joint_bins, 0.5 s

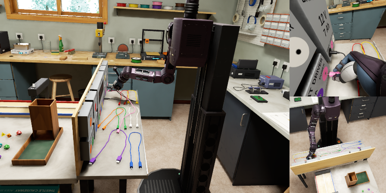R joints -3 18 6 100 -11 -70 124, 455 -356 82, 70 10 -70, -20 -92 -34, 1, tips 8 27 105, 15 44 106, 6 37 55, -8 35 48, -18 34 44. Torso joints 788. Base. Camera 355 1063 611, -9 -92 -38, -100 8 6

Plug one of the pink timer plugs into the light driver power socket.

134 122 128 127 118 114 133 0 128 128 128 128 128 128 128 128 128 128 128 128 128 128 128 128 128 128 128
